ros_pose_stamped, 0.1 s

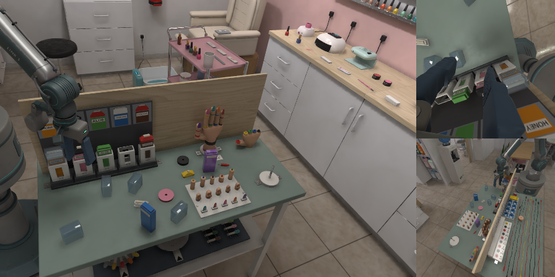R 312 -413 177, -3 4 -100, -65 76 5, 57. Base. Camera 214 -1207 878, 50 59 -63, 82 -57 12
pose: {position: {x: 0.3123, y: -0.4129, z: 0.1774}, orientation: {x: 0.347, y: -0.937, z: -0.024, w: 0.009}}
gripper: {position: 0.0568}
base: {forward: 0.0000, left: 0.0000, turn_left: 0.000}

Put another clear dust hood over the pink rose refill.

pose: {position: {x: 0.3074, y: -0.4334, z: 0.1720}, orientation: {x: 0.222, y: -0.975, z: -0.022, w: 0.005}}
base: {forward: 0.0000, left: 0.0001, turn_left: 0.000}
